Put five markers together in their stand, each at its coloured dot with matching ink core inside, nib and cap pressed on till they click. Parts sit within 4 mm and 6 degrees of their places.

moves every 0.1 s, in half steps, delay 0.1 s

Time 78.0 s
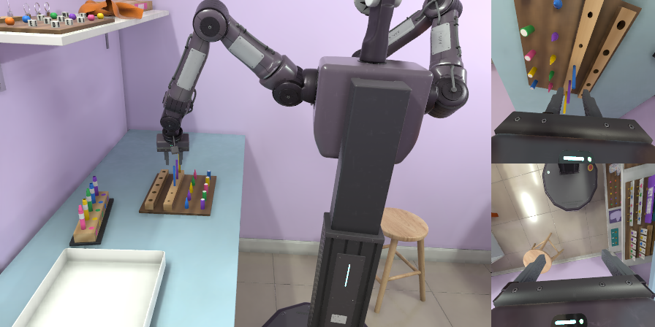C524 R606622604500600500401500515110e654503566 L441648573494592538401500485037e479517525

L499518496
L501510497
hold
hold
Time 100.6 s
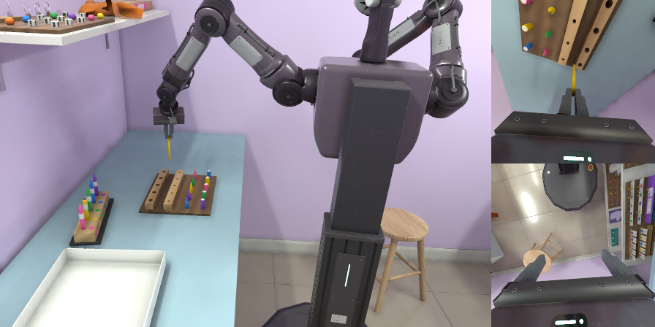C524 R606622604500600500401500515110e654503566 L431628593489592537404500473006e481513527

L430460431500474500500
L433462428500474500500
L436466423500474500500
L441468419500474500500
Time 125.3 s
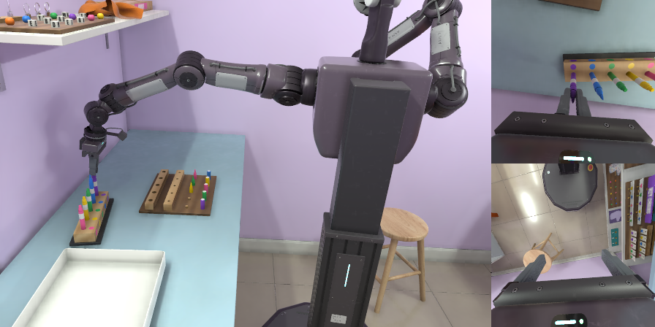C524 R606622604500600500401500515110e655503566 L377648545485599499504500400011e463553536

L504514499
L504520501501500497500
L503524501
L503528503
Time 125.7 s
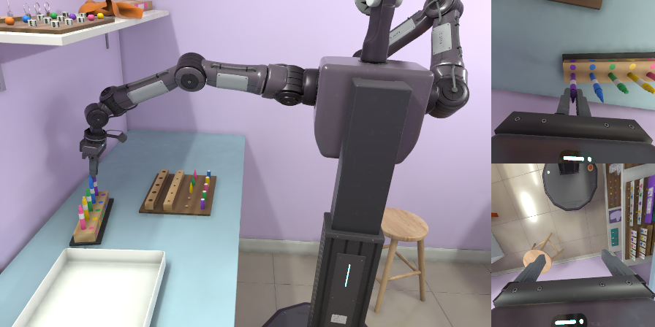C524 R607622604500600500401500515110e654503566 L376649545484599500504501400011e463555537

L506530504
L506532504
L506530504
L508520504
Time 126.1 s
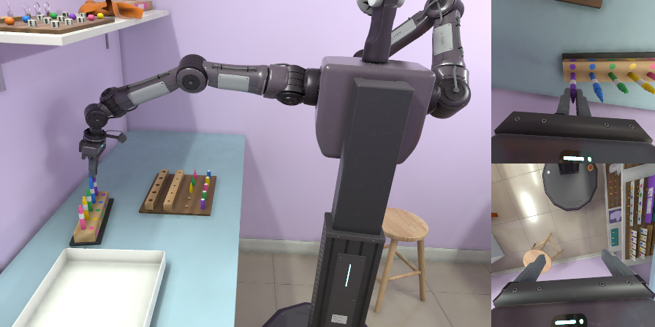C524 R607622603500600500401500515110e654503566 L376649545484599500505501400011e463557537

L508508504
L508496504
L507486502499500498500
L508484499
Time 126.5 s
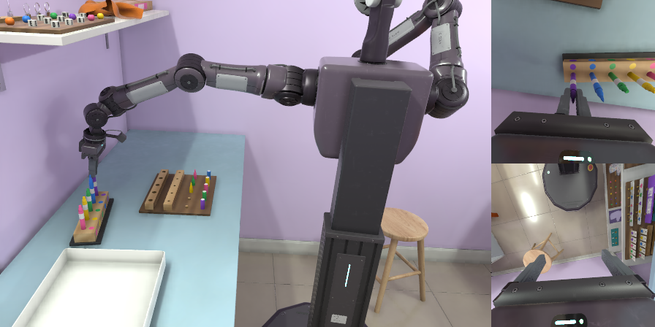C524 R606622604500600500401500515110e654503566 L376649545485599500504500400011e463555537

hold
L508490497
hold
hold
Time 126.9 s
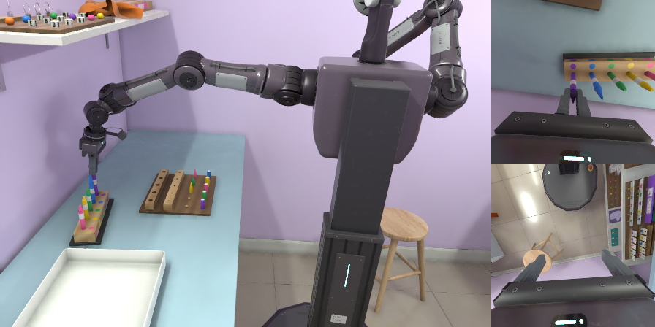C524 R606622604500600500401500515110e655503566 L377647545484599500504500400011e463553536

hold
L504498499500500500500
hold
hold
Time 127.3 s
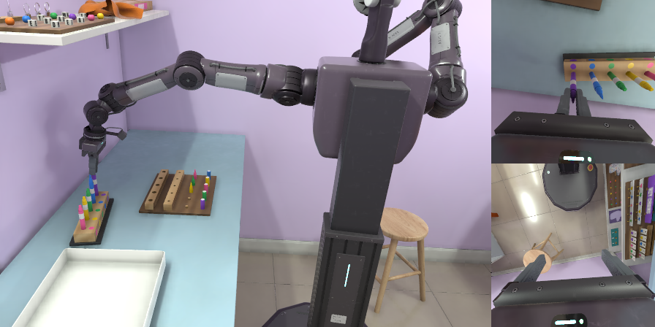C524 R606622604500600500401500515110e655503566 L376647545485599499504500400011e463553536

hold
hold
L506498498
hold
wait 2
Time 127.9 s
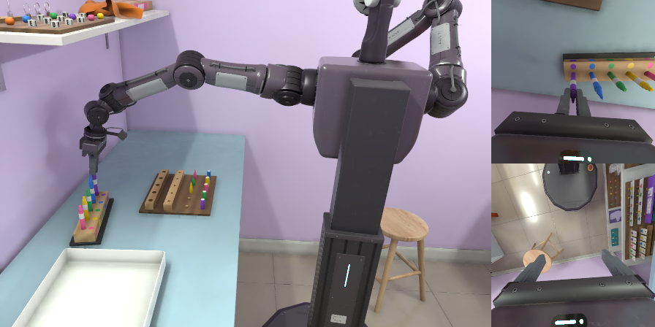C524 R606622604500600500401500515110e655503566 L377647545484599499504500400011e463553536

L504504499502500499510
L504510501
hold
hold
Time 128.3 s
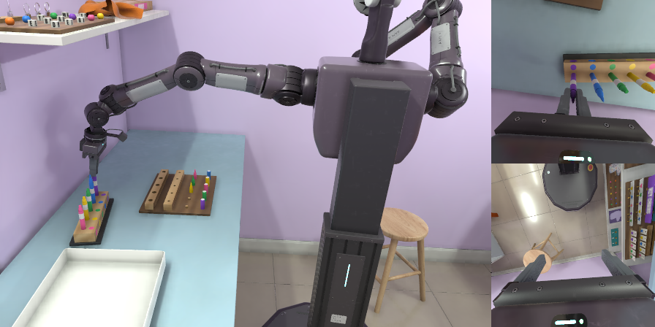C524 R606622604500600500401500515110e655503566 L377649545484599500504500400011e463554536

hold
L505496496500500500515
L504488494
L502478495
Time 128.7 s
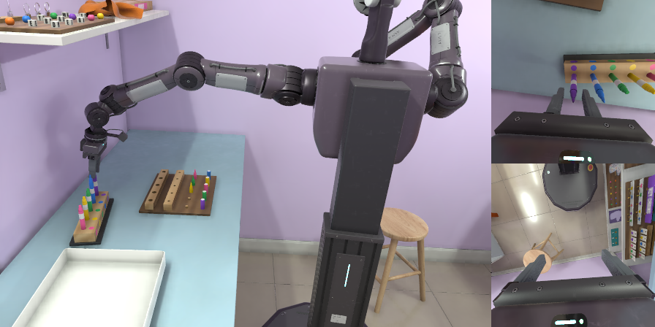C524 R606622604500600500401500515110e655503566 L377648546485599500504500400036e463554536

L503462497
L506450500
L515444506500502500500
L529446518500508500500
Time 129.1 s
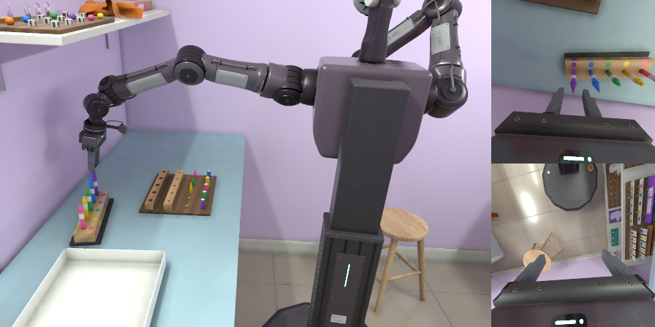C524 R606622604500600500401500515110e655503566 L377640546484599500504500400036e464549535

L553460533500514500500e518438477
L576476544500518500500
L589492550500520500500
L593504549501522497500
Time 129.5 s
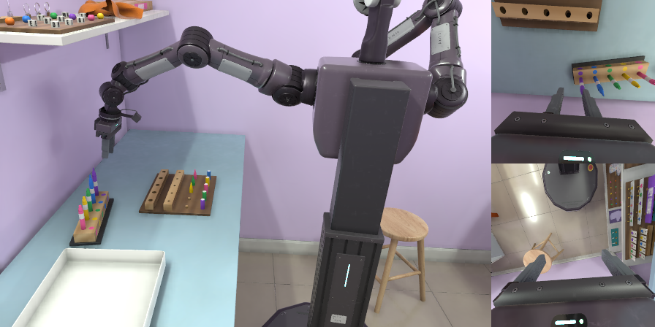C524 R606622604500600500401500515110e655503566 L390632554484599501493500400036e468535528

L595514544501522497500
L595518537500522500500
L596520533500522500500
L599524530501522497500
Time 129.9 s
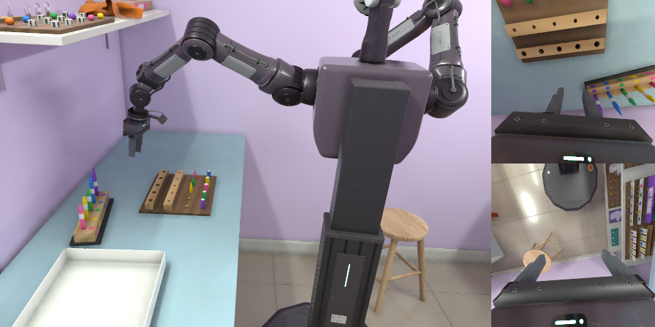C524 R606622604500600500401500515110e655503566 L411636564484599504476500403036e473529520

L599526525501522497500
L600530521500520500500e506492494
L598534515500520500500
L596538510500520500500
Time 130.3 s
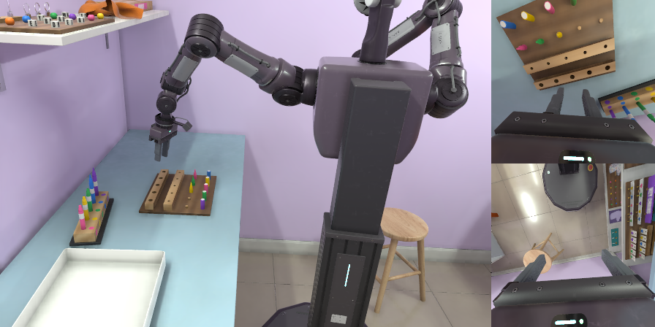C524 R606622604500600500401500515110e655503566 L433642570486599506460500408036e475526516

L595544506500520500500
L587550502502518499500
L570554500501514497500
L548556498499510498500
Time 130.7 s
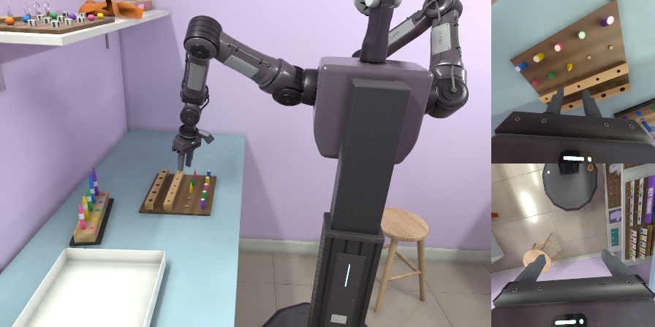C524 R606622604500600500401500515110e654503566 L453653572487599508447500415036e474528517

L527544497500506500500
L508524497
L501510497
L501504497
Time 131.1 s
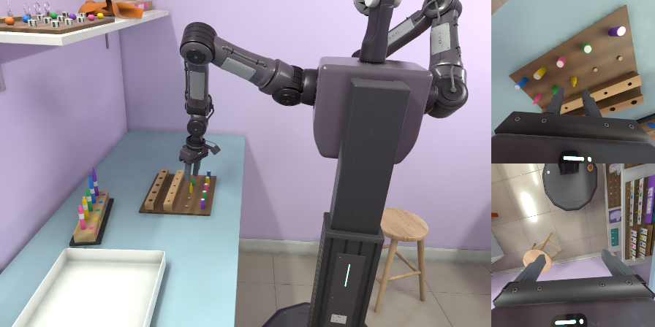C524 R606622604500600500401500515110e654503566 L457662572487599509444500417036e471532521

hold
L501498497
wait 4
L501498497
hold
hold
L499510496
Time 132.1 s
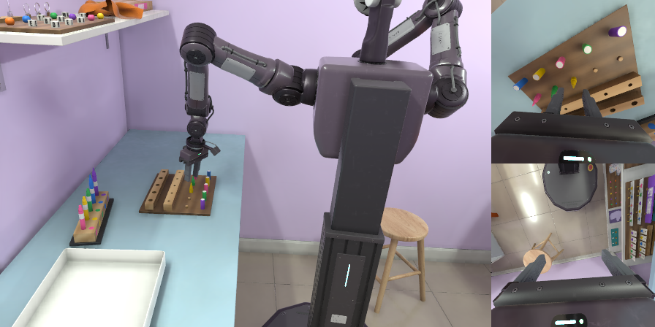C524 R606622604500600500401500515110e654503566 L457662572487599509444500417036e471532521

L499524496500500500486
L502538499
L501546497
L502536499
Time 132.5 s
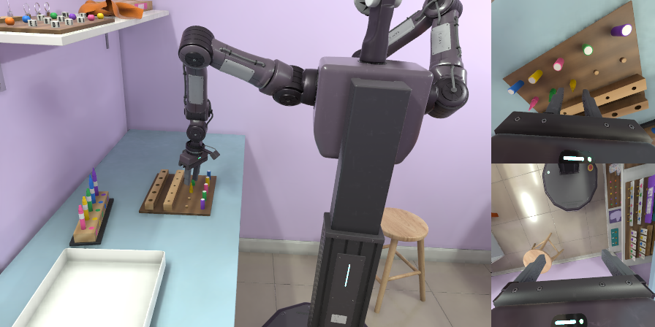C524 R606622604500600500401500515110e654503566 L457667572487599509444500417036e469536524

L501522497
hold
L501500497
hold
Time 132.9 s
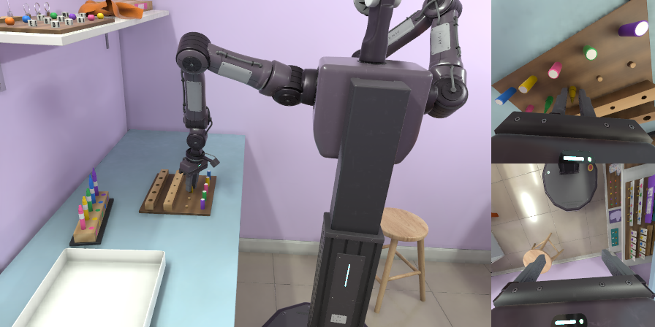C524 R606622604500600500401500515110e655503566 L457673572488599509444500417022e467539527

L502498499500500500478
hold
hold
hold
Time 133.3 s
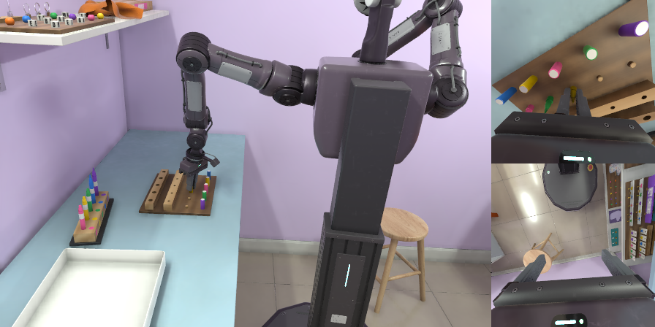C524 R606622604500600500401500515110e654503566 L457673572488599509444500417011e467539527

L501488497
L501468497
L496448493
L486434484500496500500
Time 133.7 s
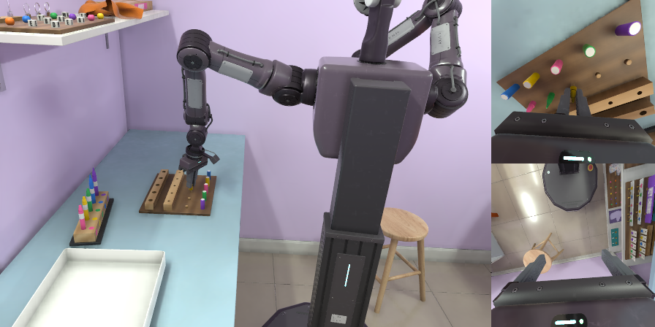C524 R606622604500600500401500515110e654503566 L457669572488599509444500417011e468537525

L470430468500492500500
L450432453500488500500
L436438443500484500500
L431446439500482500500
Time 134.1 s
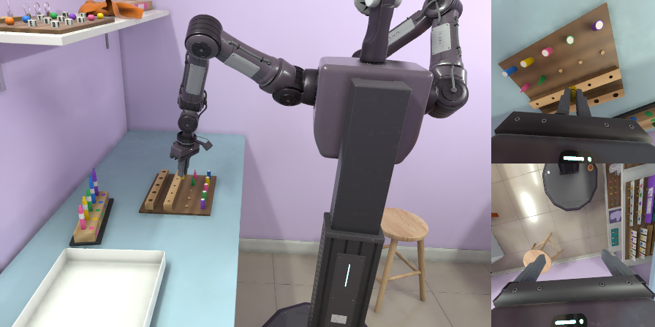C524 R606622604500600500401500515110e654503566 L448654564487599508451500413011e475527516

L428452436500482500500
L427456434500482500500
L426458432500482500500
L426460432500482500500
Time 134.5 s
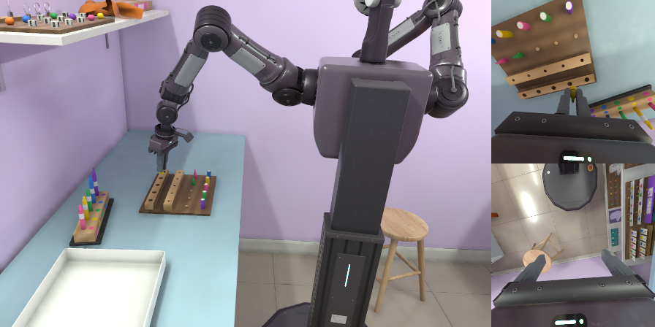C524 R606622604500600500401500515110e654503566 L432643550486599506463500407011e481521510

L424462433501482502500
L424466431499482503500
L424468431500482500500
L424470431500480500500
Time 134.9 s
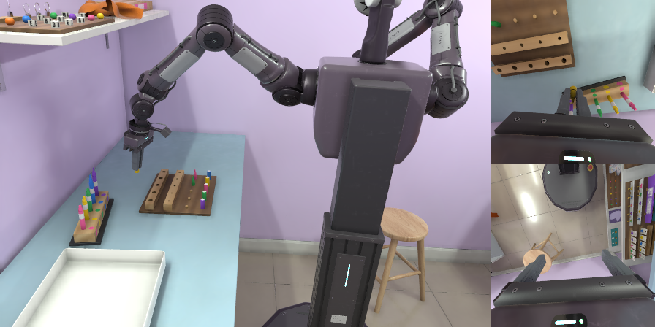C524 R606622604500600500401500515110e654503566 L414636535485599504477500403011e482520508

L421472430500480500500
L422478432500480500500
L421486430499480503500
L421496430499480503500
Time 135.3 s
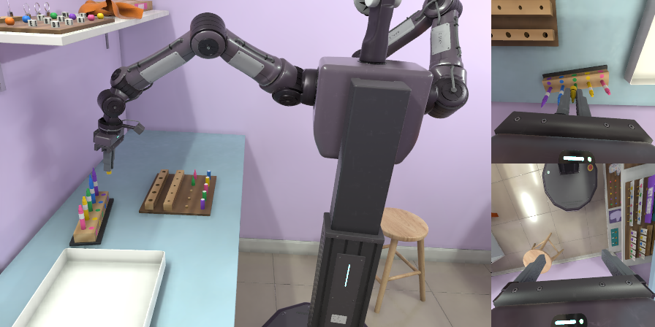C524 R606622604500600500401500515110e655503566 L397630519485599502492501400011e478525510

L432510437501484502500
L448530454501488502500
L469536470499492503500
L487528487
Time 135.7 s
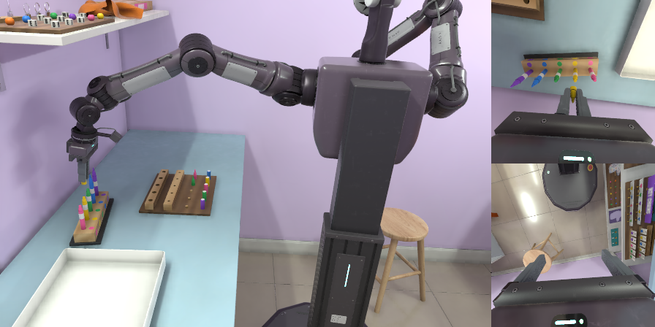C524 R606622604500600500401500515110e655503566 L383635507485599500503501400011e470538514

L499516496
L503508497500500500500
hold
hold
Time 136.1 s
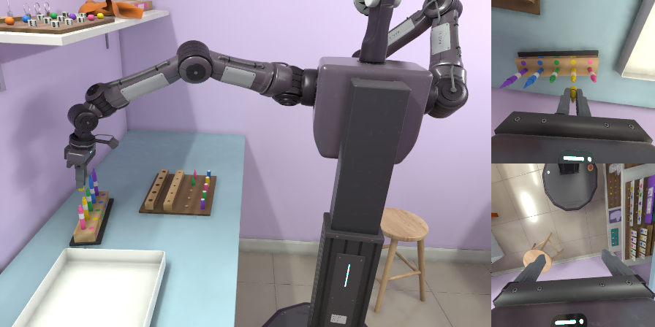C524 R606622604500600500401500515110e655503566 L382639506485599499504500400011e469543515

hold
hold
L504498499
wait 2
L506508498
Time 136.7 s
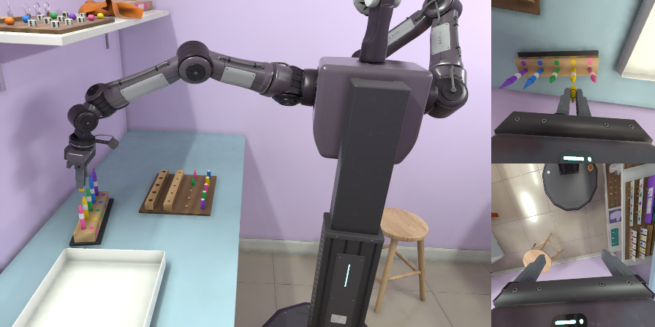C524 R606622604500600500401500515110e655503566 L382639507485599499504500400011e469543515

L506520498
L506524498
L504520499
L504518499
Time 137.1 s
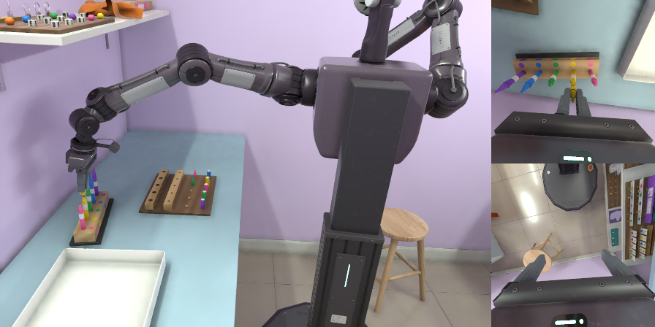C524 R606622604500600500401500515110e655503566 L382643506485599500504500400011e468545514

L504516499
L502512499
L503510497
L503510497
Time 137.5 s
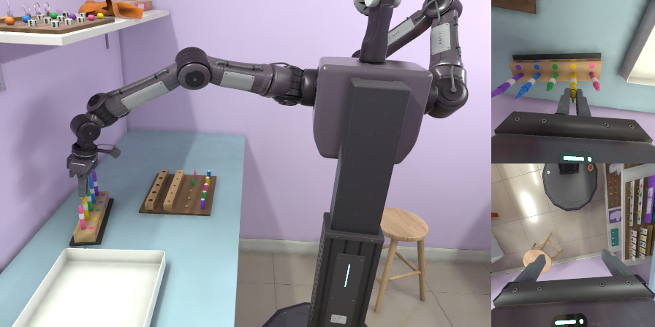C524 R606622604500600500401500515110e655503566 L382646507485599500504500400011e468548514

L502512499
L501514497
L504514499
L502522499499500498500
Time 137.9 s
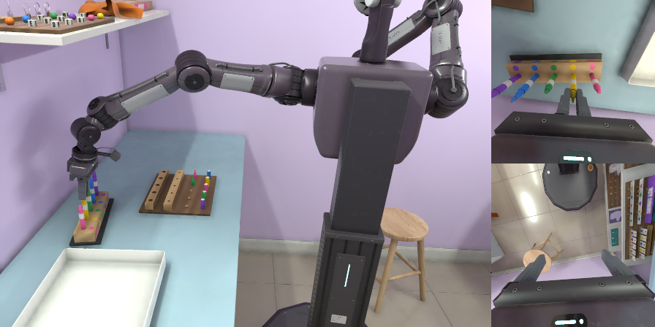C524 R606622604500600500401500515110e655503566 L382649506484599500504500400011e467550515

L502526499
L503530501501500496500
L503532501
hold
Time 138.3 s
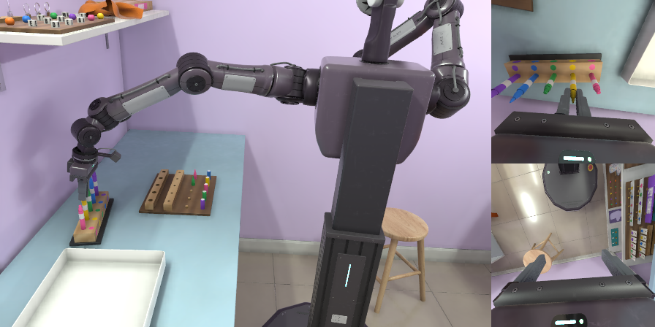C524 R607622604500600500401500515110e654503566 L382649506484599500505501400011e467552515

L503530503
L503522503
L503510503499500498500
L503498503
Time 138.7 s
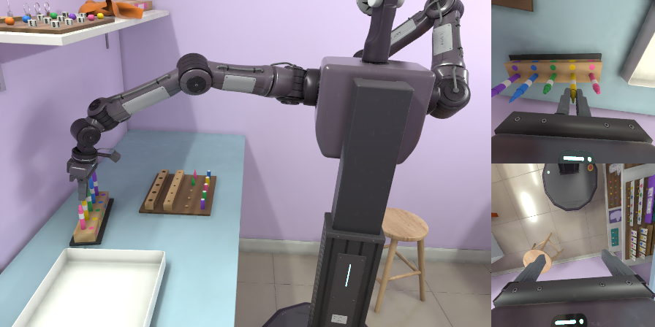C524 R607622604500600500401500515110e654503566 L382649506484599500505501400011e467552515

L504488501
L504484499
L506486498
hold
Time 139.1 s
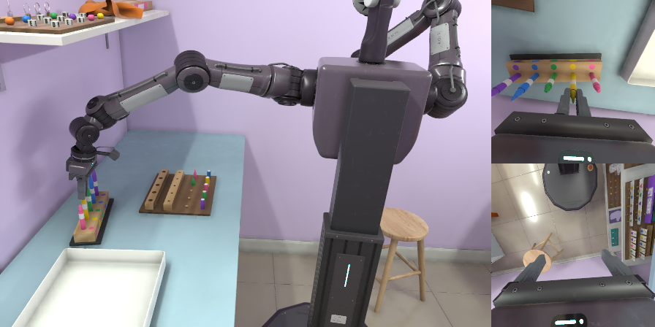C524 R606622604500600500401500515110e654503566 L382648506485599499505500400011e467549515

hold
hold
hold
hold
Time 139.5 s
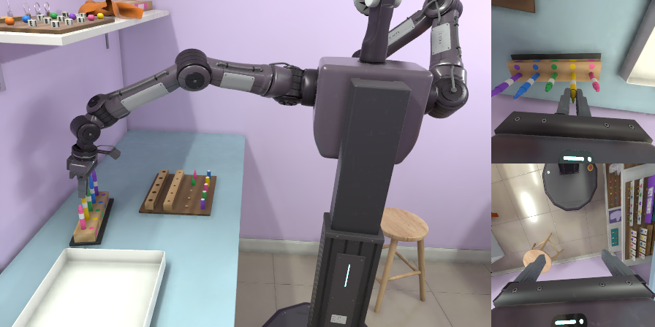C524 R606622604500600500401500515110e655503566 L382647506485599499505500400011e467549514

hold
L504498501
hold
hold
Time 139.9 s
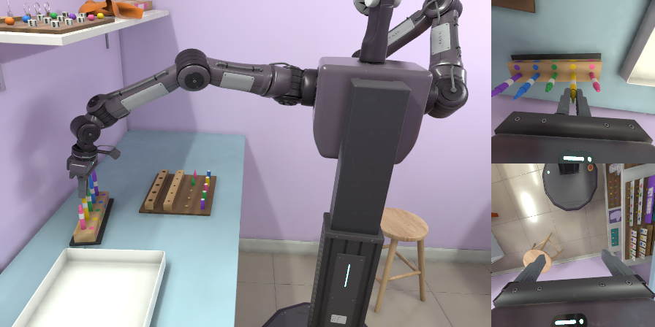C524 R606622604500600500401500515110e655503566 L383647507485599499505500400011e467549514

L504498499
hold
L504500499500502500510
L504504499500502500505
L504510499502500499511
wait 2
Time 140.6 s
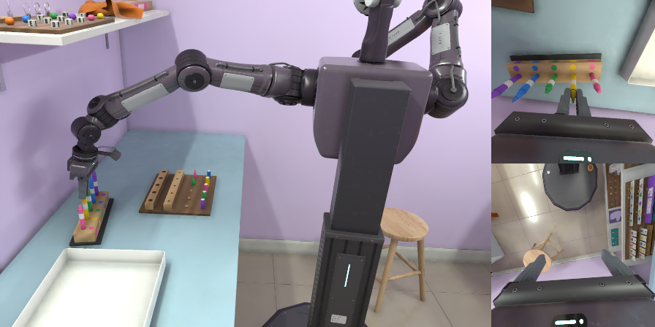C524 R606622604500600500401500515110e655503566 L383649507485599499504500400017e467549514

L504498499
L504496499500500500515
L503488497
L503478497
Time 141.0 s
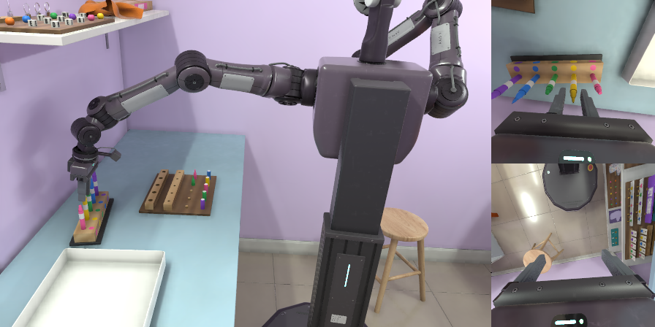C524 R606622604500600500401500515110e655503566 L383649507485599500504500400036e467550514

L503464497
L504452501
L511444509500502500500
L519442525500504500500
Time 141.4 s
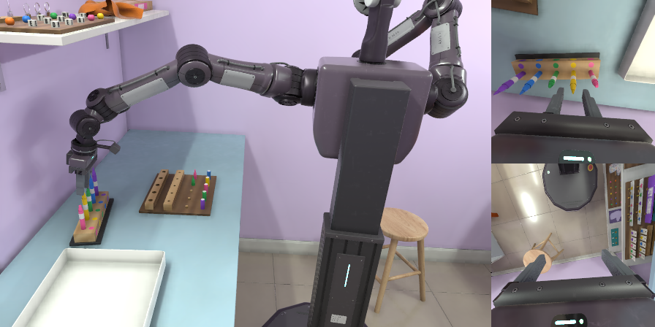C524 R606622604500600500401500515110e655503566 L383641507485599499504500400036e469545514

L532452550500510500500
L545468571500514500500
L556484583502516499500
L558496584502518499500
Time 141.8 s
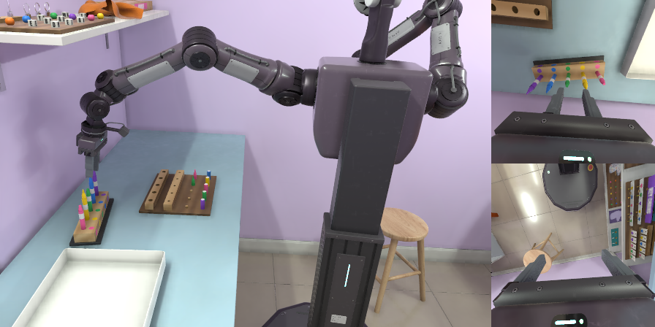C524 R606622604500600500401500515110e655503566 L389631518485599500497500400036e473532513

L560506583500518500500
L563510580500516500500
L567514579502516499500
L568516576502518499500
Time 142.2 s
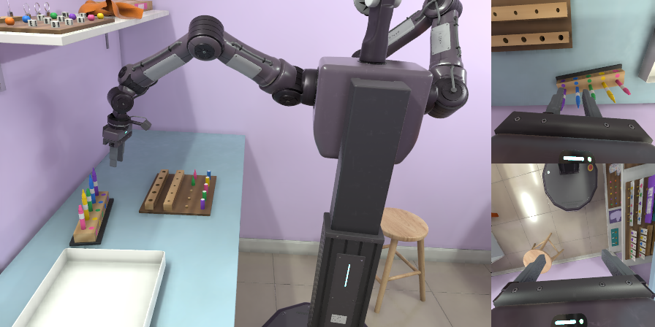C524 R606622604500600500401500515110e655503566 L402632537485599502484500401036e477527511

L569518574500518500500
L571520573500516500500e496496514
L574522570502516499500
L576524567502516499500
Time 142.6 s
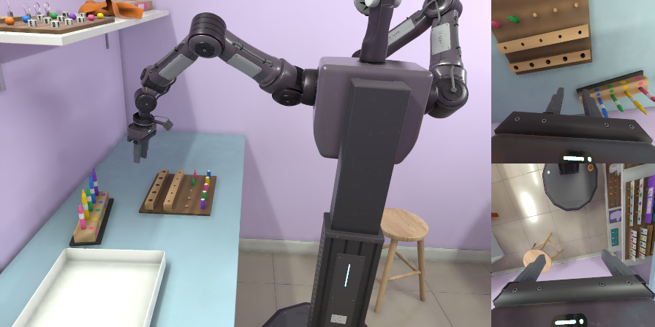C524 R606622604500600500401500515110e654503566 L417637555485599504471500404036e477525512

L577526565500518500500
L578528562500518500500
L579530560500516500500
L579534558500516500500
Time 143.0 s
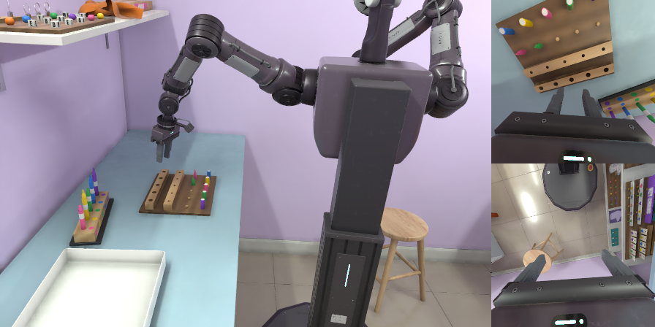C524 R606622604500600500401500515110e654503566 L434643570486599506458500409036e475527515

L579540553502516499500
L576546548502514499500
L561552536500512500500
L544552523500508500500
